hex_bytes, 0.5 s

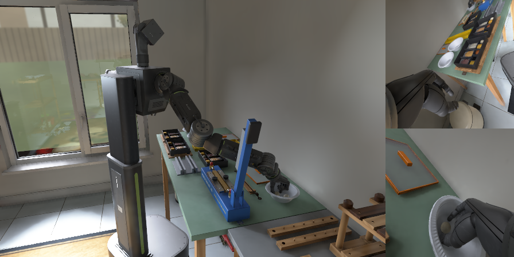R 368 630 953, 0 100 0, 87 0 49, 19, tips 13 18 104, 13 61 105, 5 36 63, -8 34 56, -18 33 50. L -326 512 1901, 0 100 0, -97 0 26, 5, tips 12 -26 104, 13 -52 106, 5 -36 63, -9 -34 55, -18 -33 50. Base. Camera 652, -1 32 95, 100 2 0

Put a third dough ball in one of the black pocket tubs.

800800800800800800E0F8028517FA80579D7FC8007FE7EF800800800800800800800800800800800800EEB800800800800800800800800800800800800800800800800800800
